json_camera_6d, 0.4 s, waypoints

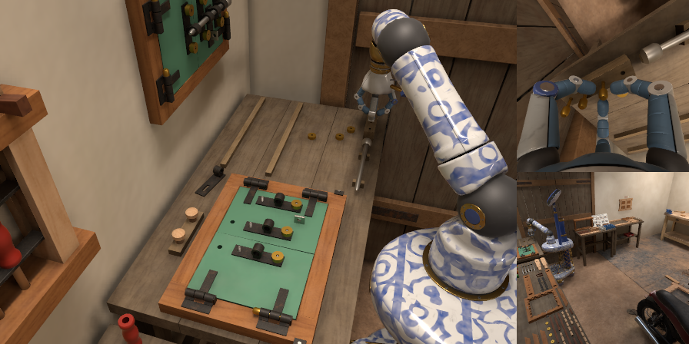R 338 -166 1296, 2 77 63, -98 14 -15, 24, tips 0 -20 133, 17 10 133, -17 10 133. Base. Camera 1557, -1 -77 -64
{"arm": {"position": [0.338, -0.166, 1.296], "rotation": [0.208, 0.617, -0.759, -0.978, 0.144, -0.150], "gripper": 0.024, "thumb": [0.000, -0.020, 0.133], "index": [0.017, 0.010, 0.133], "middle": [-0.017, 0.010, 0.133]}, "base": [0.000, 0.000, 0.000]}

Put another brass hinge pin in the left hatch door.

{"arm": {"position": [0.338, -0.167, 1.296], "rotation": [0.218, 0.615, -0.758, -0.976, 0.148, -0.160], "gripper": 0.014, "thumb": [0.000, -0.014, 0.133], "index": [0.012, 0.007, 0.133], "middle": [-0.012, 0.007, 0.133]}, "base": [0.000, 0.001, 0.000]}
